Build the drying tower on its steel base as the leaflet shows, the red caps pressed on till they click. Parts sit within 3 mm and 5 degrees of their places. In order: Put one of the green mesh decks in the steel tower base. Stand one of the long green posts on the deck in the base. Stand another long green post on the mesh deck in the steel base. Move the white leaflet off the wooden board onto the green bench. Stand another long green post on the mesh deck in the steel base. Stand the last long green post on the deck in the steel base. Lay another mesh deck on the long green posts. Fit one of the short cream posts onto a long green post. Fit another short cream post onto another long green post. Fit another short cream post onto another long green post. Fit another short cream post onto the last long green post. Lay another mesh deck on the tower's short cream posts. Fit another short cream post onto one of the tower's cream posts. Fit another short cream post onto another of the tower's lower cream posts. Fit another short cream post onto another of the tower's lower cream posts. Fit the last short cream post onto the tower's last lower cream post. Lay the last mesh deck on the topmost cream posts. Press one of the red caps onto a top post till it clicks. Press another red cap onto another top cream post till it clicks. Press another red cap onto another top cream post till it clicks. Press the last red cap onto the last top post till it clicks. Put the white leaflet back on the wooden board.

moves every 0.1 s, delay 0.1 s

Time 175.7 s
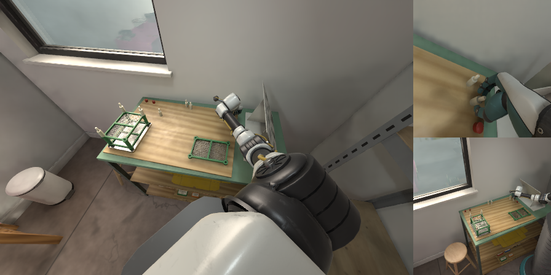C552 R544661422500600500548501588028t515525624i524568625m507569625r490541566l478539559e546608320 E460552

R500502499t500503500i500496500m500495500
Rt500503500i500496500m500495500
Ri500496500m500495500
Rt500503500i500496500m500495500
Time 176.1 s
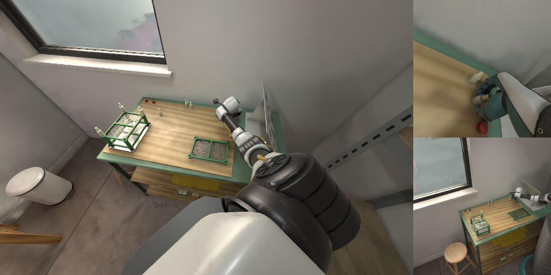C552 R544664422500600500548500588019t515528624i524563625m507562625r490541566l478539559e545609320 E460552

Rt500503500i500496500m500498500
Rt500499500i500495500m500501500
Rt500501500i499500500m500498499
Rt500507498i499498499m499495498r500500499l501500499
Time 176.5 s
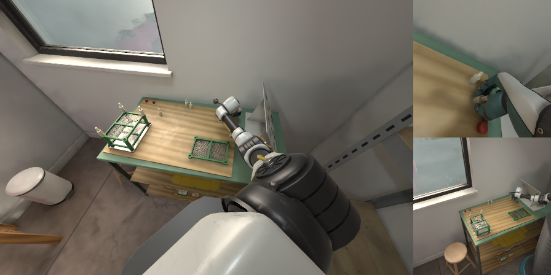C552 R544664422500600500548500588016t515529624i524559626m507560626r490541566l478539559e545609320 E460552

Rt501514496i499496498m499493497r500500497l501500497
Ri499495498m499494498
Ri499495498r500500497
R501497498t501510497i499494498r500500497l501500498
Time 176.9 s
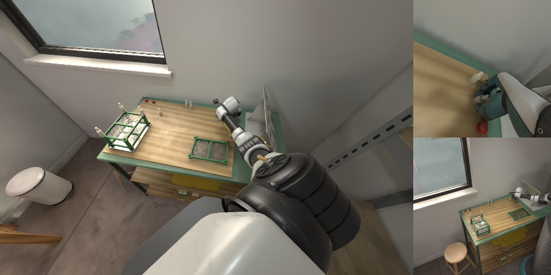C552 R544664422500600500548500588013t515531624i524559625m506559625r490541563l479539557e545609319 E460552

R501497497l501501498
Rr500500497l501501498
Rr500500497l500500498
hold
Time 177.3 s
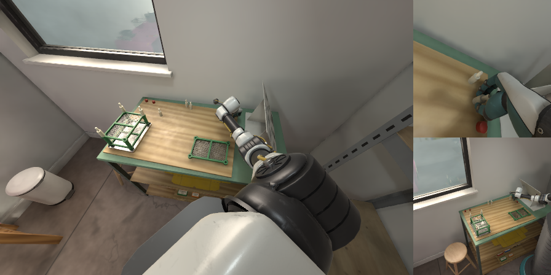C552 R544664421500600500548500588012t515531624i524559625m506559625r490541560l479540555e546609319 E460552

Rr500501497l500500498
R498494498
R495488497
R487484495500497500500t500510497r499501499l500501499
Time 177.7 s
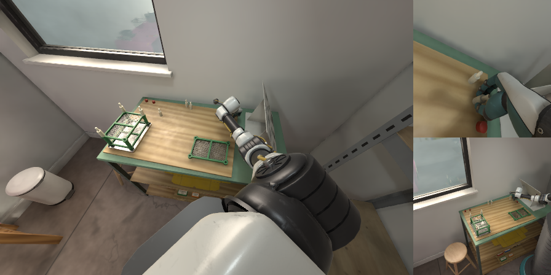C552 R544664421500600500548500588012t515531624i524559625m506559625r490541557l479540552e546609319 E460552

R477485492500491500500
R465485489500485500500
R455485486500481500500r500501499l500501499
R449485485500480500500
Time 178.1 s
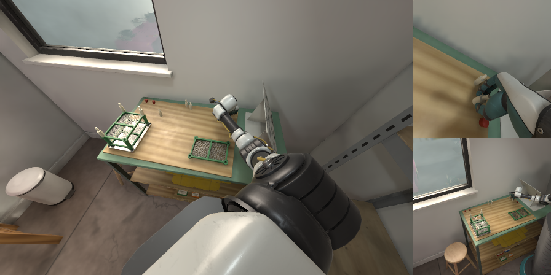C552 R536658419500600500538500592012t515531623i524559625m506559625r490542557l478541552e547611317 E460552

R446485484500480500500t500511497m500494497
R445485485500480501500i498494498m500493497r500501500
R445485486500480501500
R446486486500480500500t501512497i498493498
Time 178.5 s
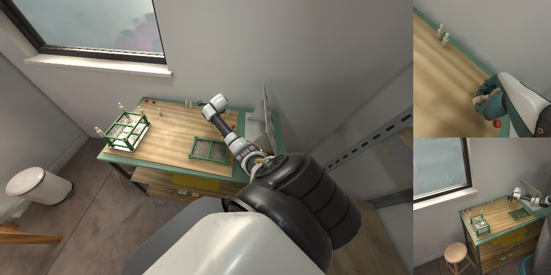C552 R515653413500600500511500599012t515531624i524559625m506558625r490543556l478542551e541615314 E460552

R447486486500480500500
R448486486500480500500
R448486486500480501500
R448487485500480501500
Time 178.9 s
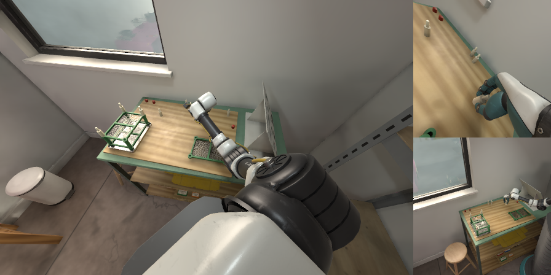C552 R493648408500600500483500599012t515531624i523559625m506558625r490543556l478542551e530616312 E460552

R448487484500480500500
R449487483500480500500t500510497i499495498m500494497
R450488482500480500500
R451488480500480501500
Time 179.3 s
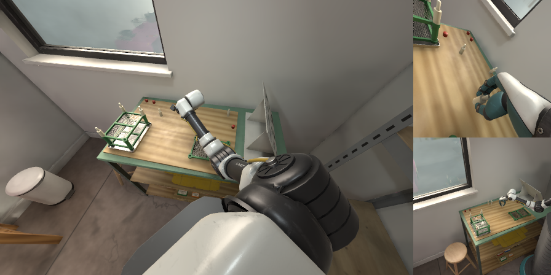C552 R472643403500600500456500590012t515531624i523559625m506558625r490543556l478542551e517615312 E460552

R451488479500480501500
R450488478500480500500
R451489477500480500500
R451489475500480500500
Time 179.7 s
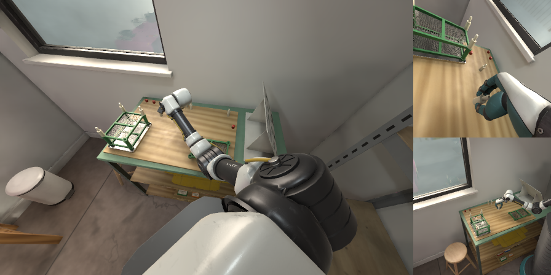C552 R452639395500600500433500574013t515531624i523559625m506558625r490543556l478542551e505613310 E460552

R452489474500480500500
R451490473500480500500
R452490472500480501500
R453491472500480501500
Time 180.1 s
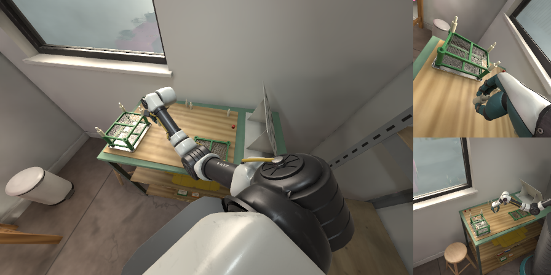C552 R433636385500600500415500553013t515531624i523559625m506558625r490543556l478542551e493607308 E460552

R454491472500480500500
R455492471500480500500
R456492471500480500500
R459494472500481500500
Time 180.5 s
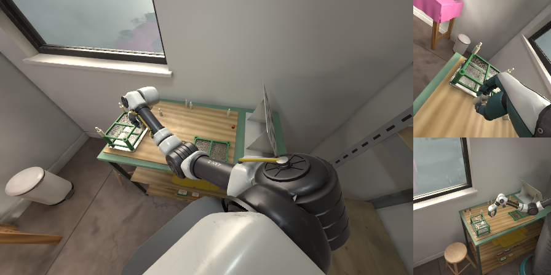C552 R414633375500600500404500527013t515531624i523559625m506558625r490543556l478542551e482599306 E460552

R462494474500481501500t500511497
R468497478500485501500t500512497i499494498
R475499483500491501500t500514496i499493498m500493497
R483500488500496500500t501515495i499492497m500492496
